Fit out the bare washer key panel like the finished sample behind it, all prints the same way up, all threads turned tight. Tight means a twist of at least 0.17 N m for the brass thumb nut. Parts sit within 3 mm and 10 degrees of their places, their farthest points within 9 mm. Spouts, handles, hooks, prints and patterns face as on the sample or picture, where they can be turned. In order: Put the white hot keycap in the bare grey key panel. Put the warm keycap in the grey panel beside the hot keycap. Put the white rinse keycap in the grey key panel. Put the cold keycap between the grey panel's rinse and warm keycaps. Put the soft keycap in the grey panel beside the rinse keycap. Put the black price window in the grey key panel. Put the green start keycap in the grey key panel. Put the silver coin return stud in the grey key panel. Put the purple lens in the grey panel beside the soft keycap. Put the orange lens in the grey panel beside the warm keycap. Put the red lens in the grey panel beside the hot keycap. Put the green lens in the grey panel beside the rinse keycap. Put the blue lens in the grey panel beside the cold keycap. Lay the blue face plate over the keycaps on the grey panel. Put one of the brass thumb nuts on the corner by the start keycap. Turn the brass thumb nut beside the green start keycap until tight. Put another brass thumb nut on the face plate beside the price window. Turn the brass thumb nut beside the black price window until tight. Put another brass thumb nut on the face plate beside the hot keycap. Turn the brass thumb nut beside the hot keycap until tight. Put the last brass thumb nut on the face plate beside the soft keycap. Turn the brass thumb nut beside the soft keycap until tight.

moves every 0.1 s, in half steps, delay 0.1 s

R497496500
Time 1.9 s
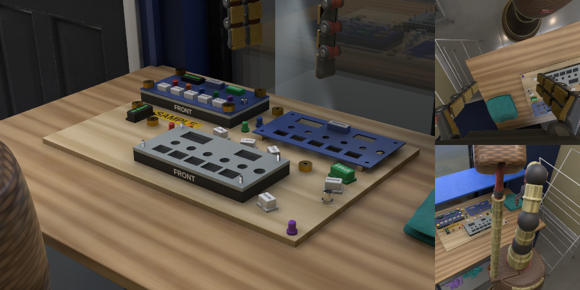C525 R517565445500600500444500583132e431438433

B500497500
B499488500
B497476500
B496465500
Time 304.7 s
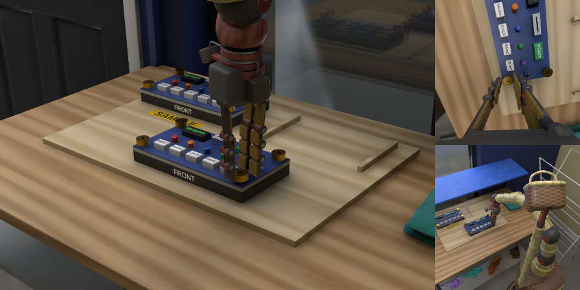C525 R505628507497600506561497579029e457506427

R500496497505372493500
R500496497505372493500
R500496497505374493500
R500498497503374492500
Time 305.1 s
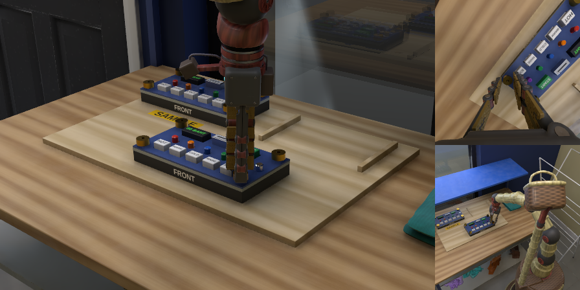C525 R505628506496600506488493599029e457506427

R500498497503374492500
R502496499503372492500
R500496500505372493500
R499496498505374493500
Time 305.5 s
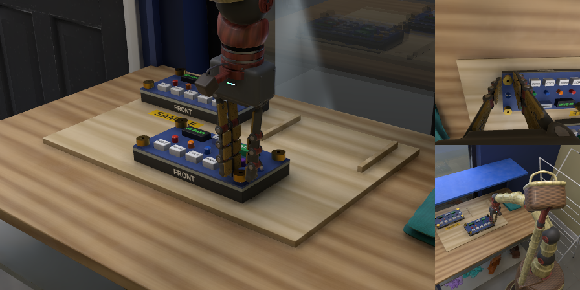C525 R506628507496600506410494544029e457506427

R500496497506374492500
R500496497505374490500
R500496497505374490500
R499498498503374492500
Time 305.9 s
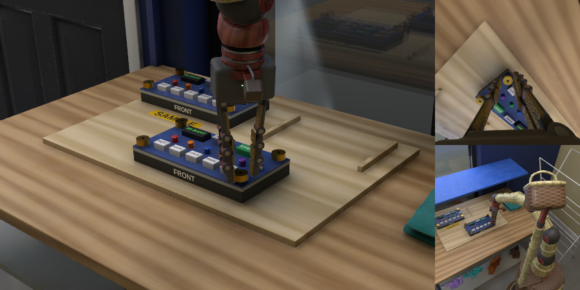C525 R506628507497600506409499460029e457506427

R499498498503372492500
R499496498503372492500
R497496497505374493500
R499496496505374493500
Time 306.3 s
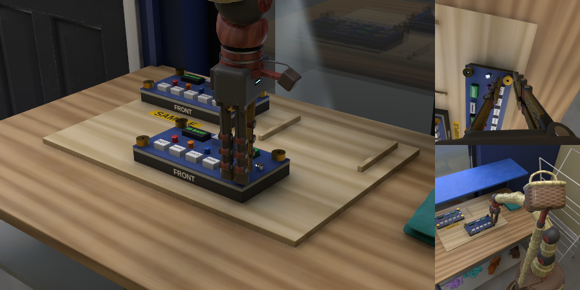C525 R505628507496600506473505404029e457507427

R500496497505374493500
R500496497503378492487
R499496498505402493500
R497498497503432495500
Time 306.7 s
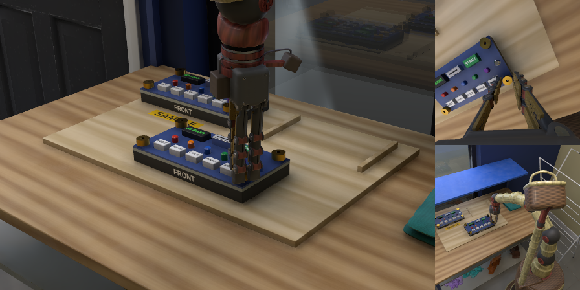C525 R506628507497600506545507411029e457507427

R500496497502466499500
hold
Re499522496
Re496522495
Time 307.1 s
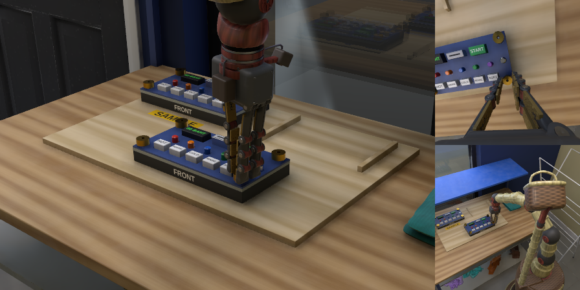C525 R505628507496600506564507423023e457507427

R499496498502500499492
hold
hold
R500496497498524501500
